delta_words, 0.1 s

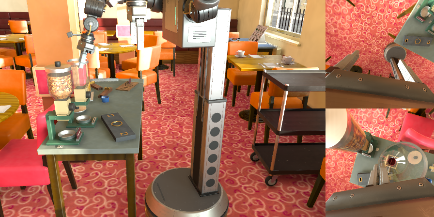R -407 329 1385, -29 94 -18, -54 0 84, 5. L -87 152 979, 0 100 0, -27 0 96, 110. Base. Camera 668, 0 37 93, 100 -1 0

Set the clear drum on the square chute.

R up 1 tipaway 0 close 5 L right 1 B500500500
